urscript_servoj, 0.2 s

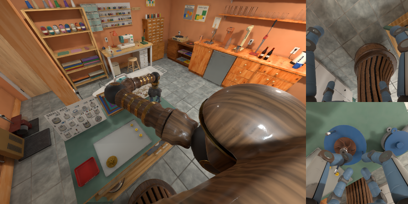R joints -20 83 107 90 -83 -74 98, 673 -487 1055, 0 0 -100, -98 -18 0, 37, tips 0 -29 179, 29 0 178, 0 28 179, -28 0 179. L joints 2 -48 51 122 35 -87 150, 50 563 866, 0 0 -100, 97 23 0, 195, tips 0 110 179, 110 0 179, 0 -110 179, -110 0 179. Torso joints 545. Base. Head -36 46. Camera 99 -46 1791, 56 -41 -72, -59 -81 0
servoj([-0.3539, 1.4572, 1.8603, 1.5756, -1.4507, -1.2828, 1.7034]) # right
rq_move(206) # right
set_thumb([0.000, -0.029, 0.179]) # right
set_index([0.029, 0.000, 0.178]) # right
set_middle([0.000, 0.028, 0.179]) # right
set_ring([-0.028, 0.000, 0.179]) # right
servoj([0.0287, -0.8422, 0.8865, 2.1207, 0.6183, -1.5107, 2.6175]) # left
rq_move(0) # left
set_thumb([0.000, 0.110, 0.179]) # left
set_index([0.110, 0.000, 0.179]) # left
set_middle([0.000, -0.110, 0.179]) # left
set_ring([-0.110, 0.000, 0.179]) # left
set_torso([0.545])
set_base([0.000, 0.000, 0.0000])
set_head([-0.6295, 0.8002])

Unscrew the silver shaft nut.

servoj([-0.3779, 1.4623, 1.8617, 1.5577, -1.4626, -1.2798, 2.0443]) # right
set_index([0.029, 0.000, 0.179]) # right
set_ring([-0.029, 0.000, 0.179]) # right
